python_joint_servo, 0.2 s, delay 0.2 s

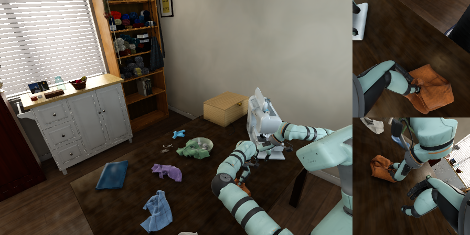R joints 80 74 -38 119 107 -84 43, 549 -161 132, 0 -1 -100, 71 71 0, 25, tips 13 21 104, 18 59 105, 4 58 105. L joints 114 26 -80 74 129 -108 27, 549 -13 48, -12 63 -76, -14 75 65, 0, tips 12 -28 105, 15 -40 105, 4 -39 105. Torso joints 78. Base. Camera 84 600 845, 77 -44 -47, -54 -84 -8
right.servo_j([1.401, 1.288, -0.662, 2.077, 1.875, -1.468, 0.750])
right.gripper.move(0.025)
right.move_thumb(0.013, 0.021, 0.104)
right.move_index(0.018, 0.059, 0.105)
right.move_middle(0.004, 0.058, 0.105)
left.servo_j([1.993, 0.460, -1.398, 1.294, 2.253, -1.879, 0.465])
left.gripper.move(0.000)
left.move_thumb(0.012, -0.028, 0.105)
left.move_index(0.015, -0.040, 0.105)
left.move_middle(0.004, -0.039, 0.105)
torso.move(0.078)
base.move(0.000, 0.000, 0.000)

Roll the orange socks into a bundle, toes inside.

left.gripper.move(0.027)
left.move_thumb(0.013, -0.019, 0.104)
left.move_index(0.018, -0.061, 0.105)
left.move_middle(0.004, -0.059, 0.106)
